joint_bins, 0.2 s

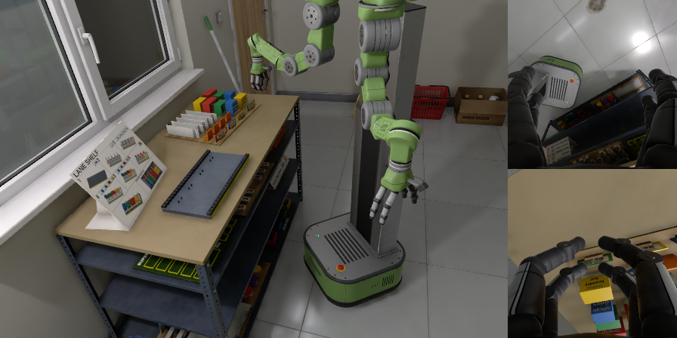R joints 72 5 45 57 129 136 26, 226 -643 152, 1 0 -100, 86 52 0, 14, tips 18 -15 146, 18 15 147, -18 15 147, -18 -15 147. L joints 68 -26 64 74 121 147 -113, 211 528 167, 0 0 -100, 97 26 0, 126, tips 18 74 147, 18 -74 147, -18 -74 147, -18 74 147. Torso joints 831. Base. Camera 835 1253 957, -22 -80 -56, -94 33 -10

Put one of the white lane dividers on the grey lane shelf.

128 128 128 128 128 128 128 29 128 128 128 128 128 128 128 128 128 128 128 128 128 128 128 128 128 128 128 255 128 128 128 128 128 128 128 128 128 128 128 128 128 116 89 153
